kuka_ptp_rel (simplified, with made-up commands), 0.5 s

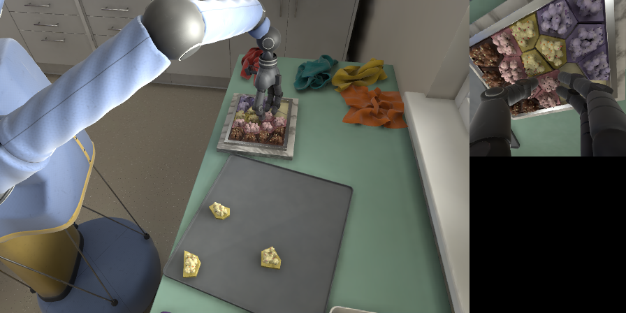R joints 121 -8 -123 76 -70 38 120, 803 174 60, -1 -12 -99, 64 76 -10, 35, tips 0 -29 176, 15 28 178, -15 28 179. Torso joints 465. Base. Camera 634 -766 835, 3 69 -73, 100 -8 -3

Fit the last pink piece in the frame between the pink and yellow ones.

PTP_REL {A1 0.16, A2 0.65, A3 0.27, A4 0.87, A5 -0.09, A6 -0.34, A7 0.17}
GRIP(36.9)
SET_thumb({thumb_x 0.0, thumb_y -9.8, thumb_z 2.3})
SET_index({index_x 0.0, index_y 7.1, index_z 1.2})
SET_middle({middle_x 0.0, middle_y 7.9, middle_z 2.0})
